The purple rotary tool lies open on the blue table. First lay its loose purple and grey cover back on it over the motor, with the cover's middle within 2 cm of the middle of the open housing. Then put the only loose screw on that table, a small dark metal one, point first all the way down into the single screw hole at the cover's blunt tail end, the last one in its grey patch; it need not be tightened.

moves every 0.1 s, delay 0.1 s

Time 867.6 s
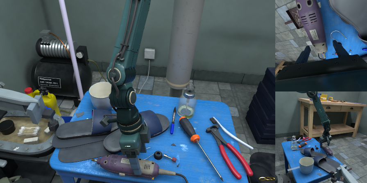C539 R502641344521596481521515597076

hold
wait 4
R503489501500496501500
R508478502500492503495
R513477501499486505500
R518483503499480508482
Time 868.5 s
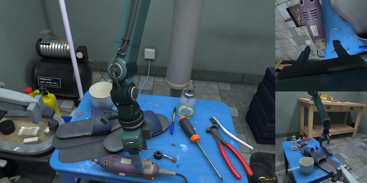C539 R503636345520596482515516598076

R521492503499475510500
R523498503500473511487
R524502503501471511500
R525503502501470511489
R524505502501471510500
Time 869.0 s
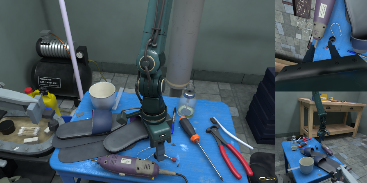C539 R515632346509599488467515593045

R524508502502473510496
R522516501502476509500
R520523499501479507500
R516524499501484505500
R511520499500490504500
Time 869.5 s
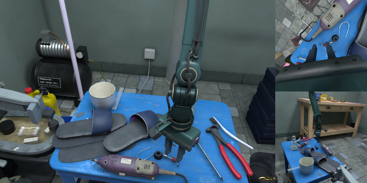C539 R527639347497600492425503566030

R506512499500495502500
hold
hold
R500500500
hold
hold
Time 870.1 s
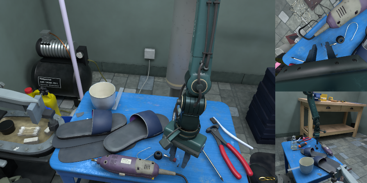C539 R530645346494600492419500559030

hold
R500506500500499500485
R500511499500498500483
R500511499
R500509499
R500509500
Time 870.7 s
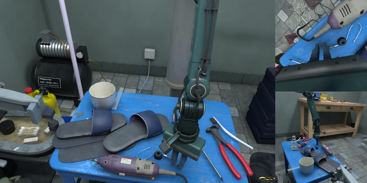C539 R530648346494600492418500557013

R500508500
R500506500
R500504500
hold
hold
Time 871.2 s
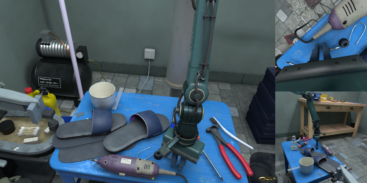C539 R530652346494600492418500557013

hold
R500500500500500500493
hold
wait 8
R500490501500499500500
R500480503500495500500
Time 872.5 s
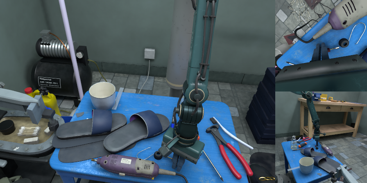C539 R530651346494600492418500557005

R497478507501481500500
R495482514503466500500
R494489517503459500500
R494495519502458500500
R493499520501457499500
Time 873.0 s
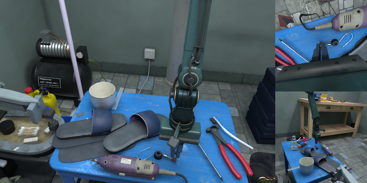C539 R528642354499600493400499501005

R493500519501458499500
R494501519501458499500
R494501519500458499500
R494502519499458499500
R494507517498460499500
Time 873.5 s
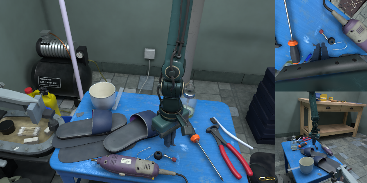C539 R525642363505600495423501436005

R495514515499464498500
R498519510499473499500
R499520503499483499500
R500514501
R500507500500498500500
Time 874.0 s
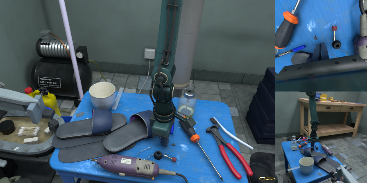C539 R523651368510599497464500407005

hold
hold
hold
R500500500500500500510
hold
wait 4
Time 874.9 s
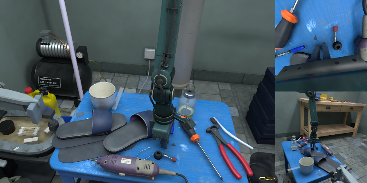C539 R523652368510599497465500406015

R500495500500501501500
R500486500500504501500
R500482500502513503500
R499487500504527506500
R499492500505537508500
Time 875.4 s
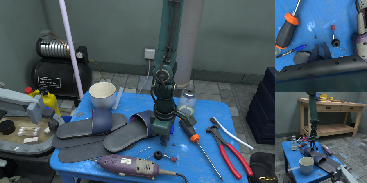C539 R523646368506600498452501413015

R499495501504540510500
R499495500502540511503
R499495500500541511500
R499495500499542512500
R499496501498541512500
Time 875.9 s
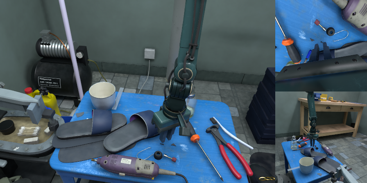C539 R523643368489599504408491463017

R499496500496541513500
R499496500494541514500
R500497501492541515500
R500500501491541516500
R499502500489540516500
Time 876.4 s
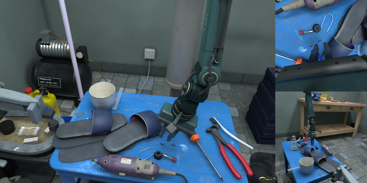C539 R522641369470595511413468538018

R499502500488538516500
R500502500486538517500
R500502500485536517500
R499502500483536518500
R499502500482534518500
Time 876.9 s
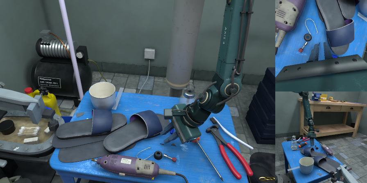C539 R522642369452586519473466590018

R500502501481533518500
R500501500483527516500
R500501500487520512500
R500501500492512507500
hold
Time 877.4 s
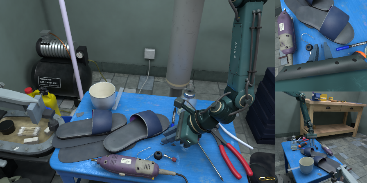C539 R522643369439576523532496595018

R500500500
R500500500500500501500
R500500500
hold
hold
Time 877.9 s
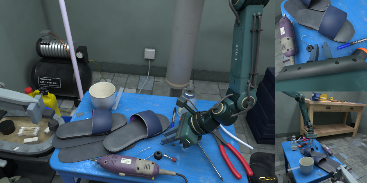C539 R522643369438574524536500593018

R499501500500499499497
R498505501
R497510502500499500500
R497511503
R498510502500498500500
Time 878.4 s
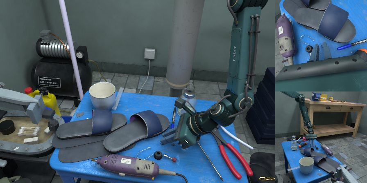C539 R521645369438575523535500594015

R498509501
R499507500
R500505500
R501504500
hold
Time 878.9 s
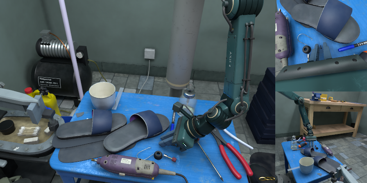C539 R520650370437575522533500594015

R500500500
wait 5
R500500499
R499500498
hold
hold
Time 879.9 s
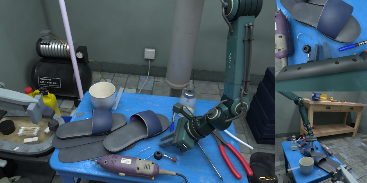C539 R520650369437575522533500594015

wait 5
R500501499
R501501499
hold
hold
hold
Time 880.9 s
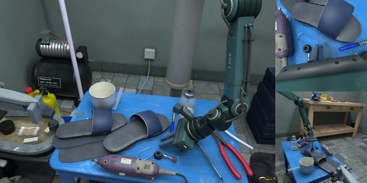C539 R520650369437575522533500594015

hold
hold
hold
R499501501
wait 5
R499501501500500500492
hold
hold
hold
R500501501500501500497
hold
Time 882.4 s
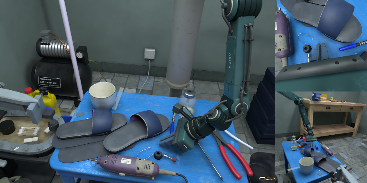C539 R520650369437575522533500594004

hold
R500501501501500500509
hold
hold
hold
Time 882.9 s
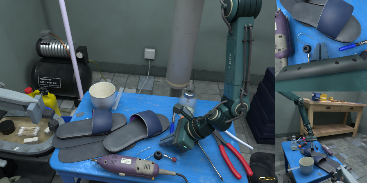C539 R520650369437574523533500594004

hold
hold
hold
R499501500500500500510
hold
hold
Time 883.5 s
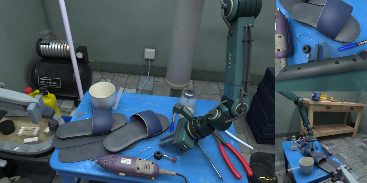C539 R520650370437574523534499594014

hold
R499500500
hold
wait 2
R500499500
hold
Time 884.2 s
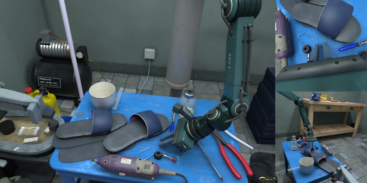C539 R520650369437574523534500594014

hold
hold
R500500500500496500500
R500499500500492500500
R499498501500489500500
R499497501500487500500
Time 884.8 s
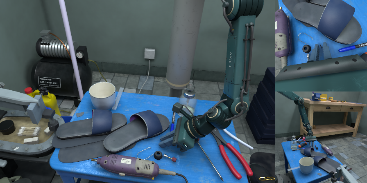C539 R520650370436574519528499596014

R499499501500485500500
R499500500500486499500
R499500500500489500500
R499500500500493500500
R500502500500496500500
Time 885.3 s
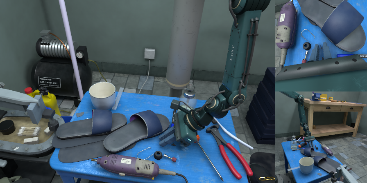C539 R519649370434575503504500600014

R500503500
hold
hold
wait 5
R500500499
R500500498
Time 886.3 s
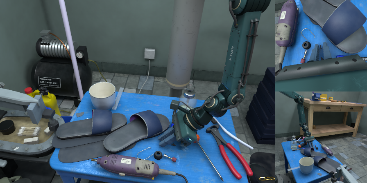C539 R519650370433575501500500600014

hold
R500501500
R500501500
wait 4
R501500499
hold
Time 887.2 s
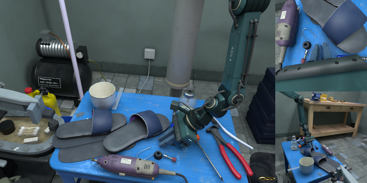C539 R519650369433575501501499600014

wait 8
R499500500
hold
hold
hold
hold
hold
R500500500500500500494
hold
hold
hold
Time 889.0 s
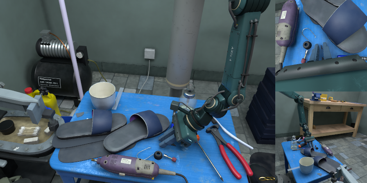C539 R519650369433575501500500600014

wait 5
R500500500500500500503
R500500500500500500503
R500500500500500500503
R500500500500500500503
R500500500500500500497
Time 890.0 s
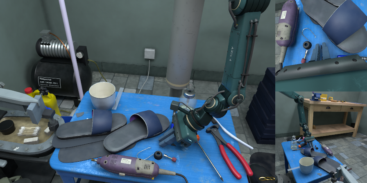C539 R519650369433575501500500600010

hold
hold
hold
hold
hold
hold
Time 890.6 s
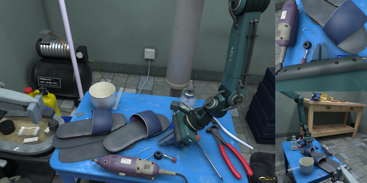C539 R519650369433575501501500600003

hold
hold
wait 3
R500500500500500500510
hold
hold
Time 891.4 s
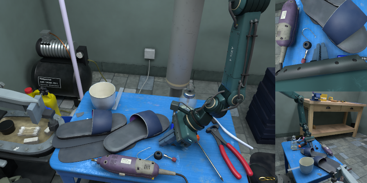C539 R519650369433575501500500600003

hold
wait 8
R501500500
R501499500
R502499500500502500500
R503500500500504500500
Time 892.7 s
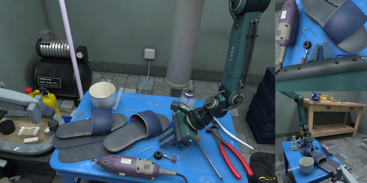C539 R520650369433575501501499600013

hold
hold
R500501500
hold
hold
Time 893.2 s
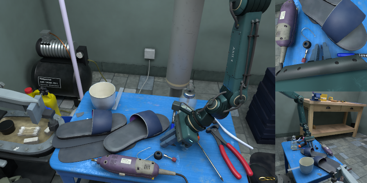C539 R520650369433575503504500600013

hold
hold
R500500500500500500493
hold
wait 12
R500489500493504497500
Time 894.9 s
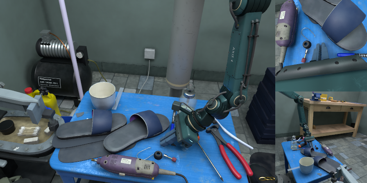C539 R520650369433575503504500600005

R499478500485508494500
R498470498479512491500
R497469496475516489500
R496475493473518486500
R494484490472520484500
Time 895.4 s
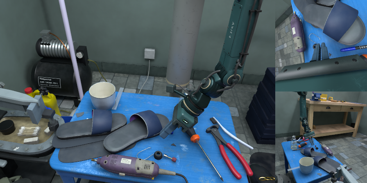C539 R520637368444582488526531591005

R494491487473521483500
R494495485473521481500
R494498484474520479500
R493499484475521478500
R493499484477521477500
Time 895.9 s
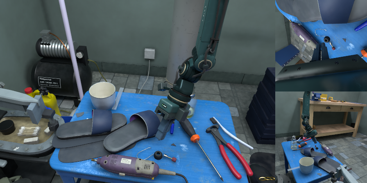C539 R516634360465586462571551549005

R494499484478520475500
R494499485480518475500
R494500485482517476500
R495503486485514477500
R496505488488511480500
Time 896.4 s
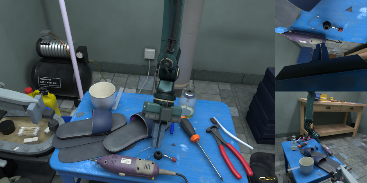C539 R513634351486577438598518500005

R497506490491508485500
R498506493494505490500
R499504497497502495500
hold
hold
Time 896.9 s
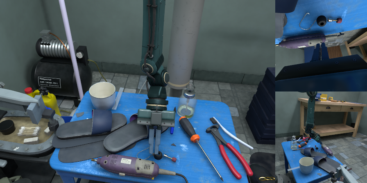C539 R511636348492573432599501490005

hold
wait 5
R499502494
R499503489
R499505490
R500507494
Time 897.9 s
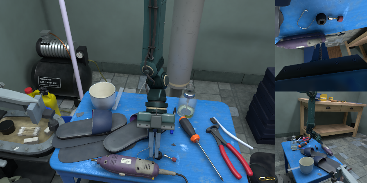C539 R511637345493573432600501490005

R500508498
R500507499
hold
hold
R500500500
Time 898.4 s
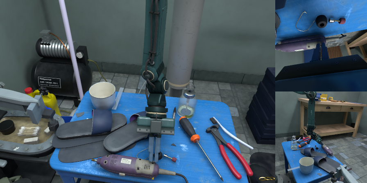C539 R511640344493573432600501490005

hold
hold
hold
hold
hold
hold
R499500500
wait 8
R500500500500500500508
hold
hold
hold
hold
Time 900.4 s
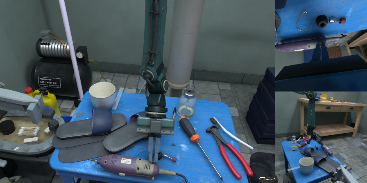C539 R511640344493573432600501490013

hold
hold
hold
hold
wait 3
R500492501501500500503
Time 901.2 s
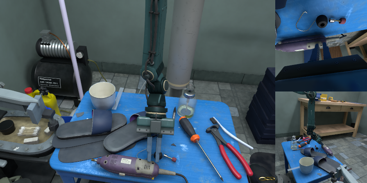C539 R511640344493573432600501490013

R501485502503500500519
R504483502508500499500
R507485503513500498538
R508486504516500498500
R508486505517500498540
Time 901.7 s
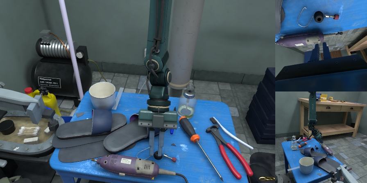C539 R513632346494582442600500491013

R507489504514500498540
R504492502510501499520
R503496501506500500500
R501498500502500500500
hold
